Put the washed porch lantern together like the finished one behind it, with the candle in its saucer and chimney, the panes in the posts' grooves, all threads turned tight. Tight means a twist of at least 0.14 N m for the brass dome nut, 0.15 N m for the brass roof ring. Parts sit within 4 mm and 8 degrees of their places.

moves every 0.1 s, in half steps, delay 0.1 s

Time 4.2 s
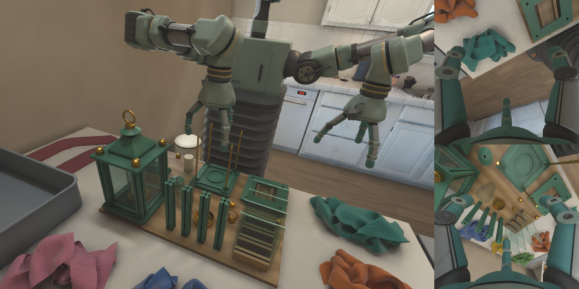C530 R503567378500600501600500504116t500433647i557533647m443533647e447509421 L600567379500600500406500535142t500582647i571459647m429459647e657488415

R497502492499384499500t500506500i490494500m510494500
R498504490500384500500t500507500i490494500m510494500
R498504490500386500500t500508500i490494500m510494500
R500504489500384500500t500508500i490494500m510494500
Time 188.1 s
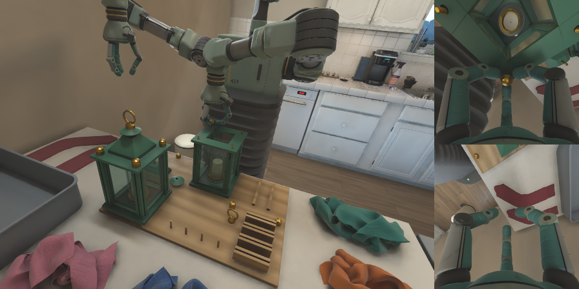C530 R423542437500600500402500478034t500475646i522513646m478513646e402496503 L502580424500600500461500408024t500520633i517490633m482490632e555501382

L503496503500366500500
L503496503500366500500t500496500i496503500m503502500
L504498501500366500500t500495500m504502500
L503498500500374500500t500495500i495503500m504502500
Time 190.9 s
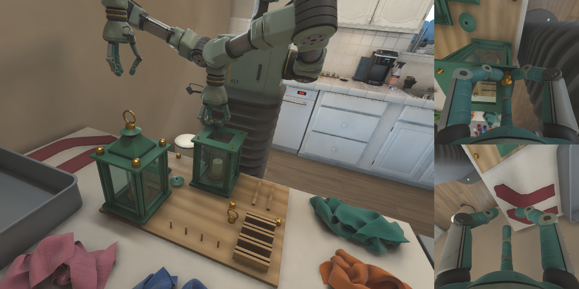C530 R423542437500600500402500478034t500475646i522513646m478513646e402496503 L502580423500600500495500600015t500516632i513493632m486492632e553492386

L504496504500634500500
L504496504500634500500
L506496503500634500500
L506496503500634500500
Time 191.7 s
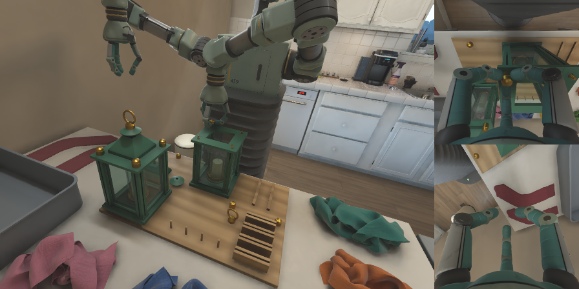C530 R423542437500600500402500478034t500475646i522513646m478513646e402496503 L502581424500600500600500498015t500516632i513493632m486492632e553489387

hold
hold
hold
L504496501500504500500t500496498i495504497m504504497
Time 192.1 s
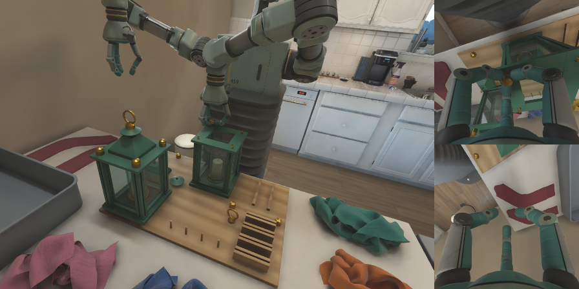C530 R423542437500600500402500478034t500475646i522513646m478513646e402496503 L502581424500600500599500488015t500516632i513493632m486492632e553489387

L504496501500506500500t500499499i498501499m502501499
L504496501500502500500t500501500i501500500m499500500
L504496501499490501500t500502500i502499500m498499500
L504496501499448501500t500503500i503499500m497499500
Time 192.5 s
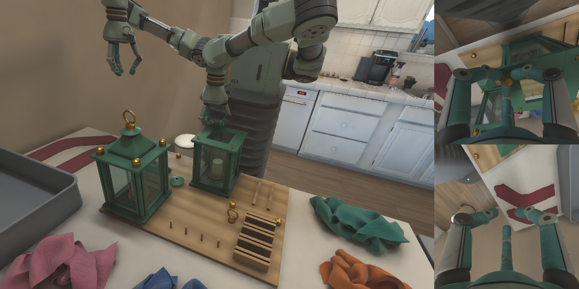C530 R423542437500600500402500478034t500475646i522513646m478513646e402496503 L502580424500600500599500488019t500517633i514491633m485491632e553489387

L504498501500406500500e499500501
L501498501500378500500
L501498501500370500500m500500499
L501498501500368500500i501499500m500499500
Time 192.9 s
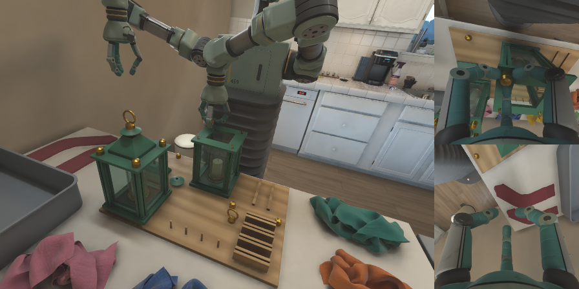C530 R423542437500600500402500478034t500475646i522513646m478513646e402496503 L502580424500600500586500551023t500520632i516491633m483490632e553489388

L503498503500366500500t500501500
L503498503500366500500i501499500
L504498501499366501500
L504498501499366501500
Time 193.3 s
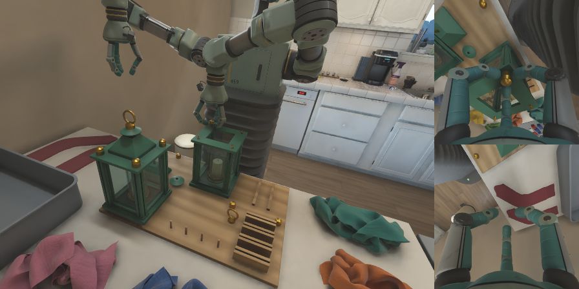C530 R423542437500600500402500478034t500475646i522513646m478513646e402496503 L502580424500600500520500598024t500520632i517490633m483490632e553491387

L503498503500366500500
L501498501500366500500
L501498501500366500500
L503498500499366501500
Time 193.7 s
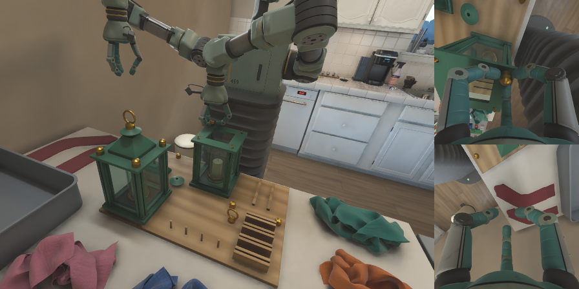C530 R423542437500600500402500478034t500475646i522513646m478513646e402496503 L502580424500600500440500580025t500521632i517490633m483489632e554493385

L504498501499366501500
L504498501500366500500
L503496503500366500500
L501498501500366500500
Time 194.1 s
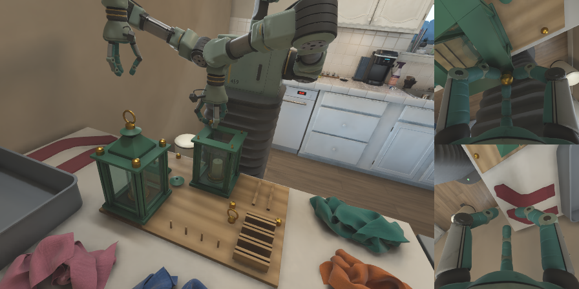C530 R423542437500600500402500478034t500475646i522513646m478513646e402496503 L502580424500600500400500509025t500521632i517490633m483489632e554496384

L501498501499366501500
L503498503500366500500e501514493
L503496503500368500500
L504498501500366500500
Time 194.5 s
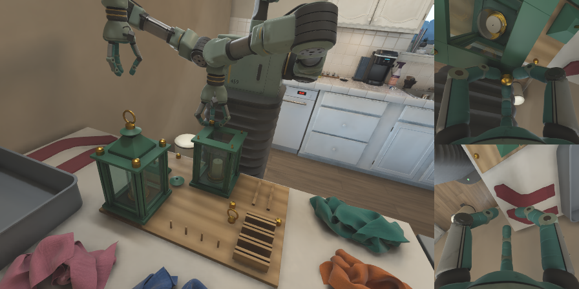C530 R423542437500600500402500478034t500475646i522513646m478513646e402496503 L502580424500600500427500432025t500521632i517490633m483489632e554498383

L503498500500366500500
L501498501500366500500
L501498501500366500500
L503498503500366500500
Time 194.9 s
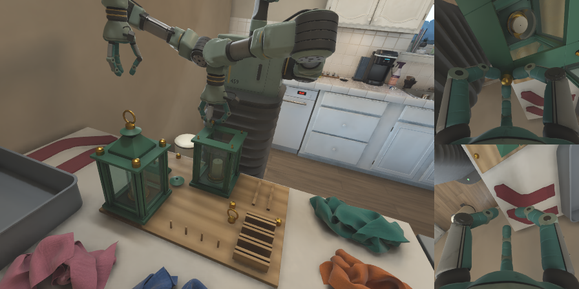C530 R423542437500600500402500478034t500475646i522513646m478513646e402496503 L502580424500600500502500400025t500521632i517490633m483489632e555503381

L503498503499366501500t500496500i496503500m503502501
L504498501500368500500t500495500
L504498501500374500500t500495500i495503500m504503500
L504498501500412500500t500501500i495503500m505503500
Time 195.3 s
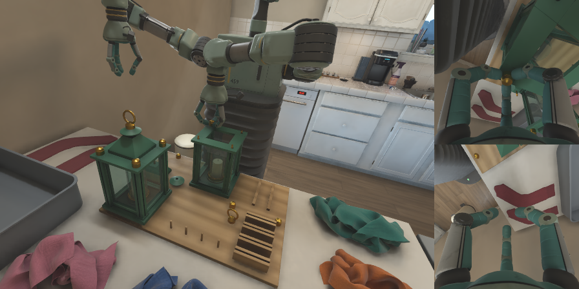C530 R423542437500600500402500478034t500475646i522513646m478513646e402496503 L502580424500600500574500433018t500517633i514492633m485491633e555508380

L501498501500464500500t500500499i498501498m502502498
L503498503500534500500t500497498i495502496m505504496
L504498501500590500500t500494497i492503494m507505494
L504498501500622500500t500496498i494502496m506504496
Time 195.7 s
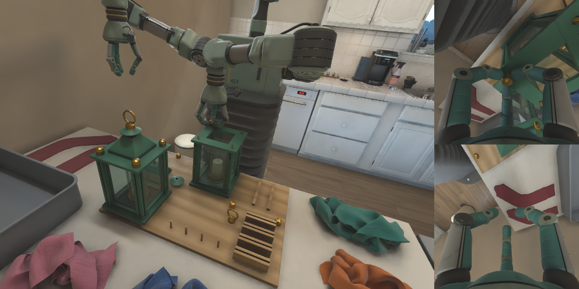C530 R423542437500600500402500478034t500475646i522513646m478513646e402496503 L502580424500600500577500436017t500517632i513493633m485492633e555508379

L503496500500632500500i495503496m506503496e498466511
L501496501500634500500t500496498i495504496m507503496
L501496501499634501500t500496497i494505495m508503495
L501496501500634500500t500495497m509504495
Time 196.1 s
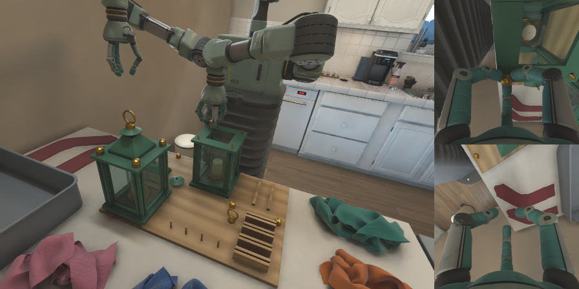C530 R423542437500600500402500478034t500475646i522513646m478513646e402496503 L502581424500600500505500400016t500516632i513492632m486492632e555503381

L503496503500634500500i493505495
L503496503500634500500m508504495
L503496503500634500500
L501496501500634500500
